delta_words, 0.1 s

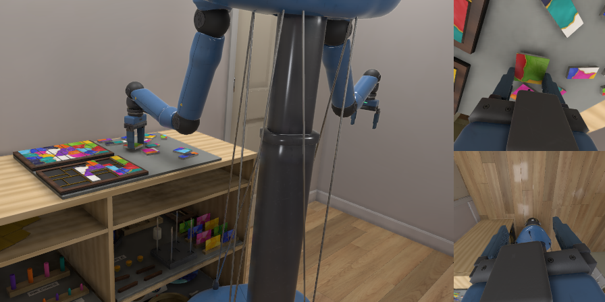R 682 401 1816, 0 100 0, 80 0 -60, 94. L -355 491 1577, 0 100 0, 38 0 92, 60. Base. Camera 532, 2 30 95, 100 -6 0

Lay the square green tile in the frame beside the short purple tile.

R right 0 L left 6 up 13 near 19 ccw 6 close 6 B500500500
